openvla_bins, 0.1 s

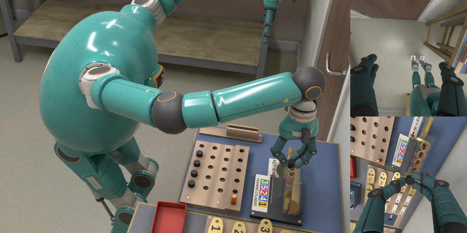R 282 108 1111, 1 76 65, 98 -12 13, 10, tips 0 -14 145, 12 13 146, -12 14 147. L 312 -299 1541, 0 76 65, -22 63 -74, 126, tips 0 75 145, 12 -74 147, -12 -74 147. Base. Camera 974, 0 -76 -65

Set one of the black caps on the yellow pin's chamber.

128 130 129 128 128 128 0 128 128 128 128 128 128 128 128 128 128 128 128 128 128 128 255 128 128 128 128 128 128 128 128 128 128 128 128
